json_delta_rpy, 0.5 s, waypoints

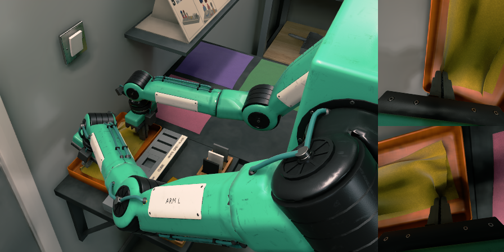R 651 -209 13, -1 -1 -100, -5 -100 1, 2. L 729 -16 30, 39 -1 -92, -92 1 -39, 2. Base. Camera 104 549 947, 32 -65 -69, -89 -46 2

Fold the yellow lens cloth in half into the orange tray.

{"right": {"position": {"x": -14.0, "y": 3.5, "z": -2.3}, "rotation": {"roll": 0.0, "pitch": 0.4, "yaw": 2.2}, "grip": 0.00}, "left": {"position": {"x": 0.0, "y": 0.1, "z": 0.0}, "grip": 0.00}, "base": {"forward": 0.0, "left": 0.2, "turn_left": 0.0}}
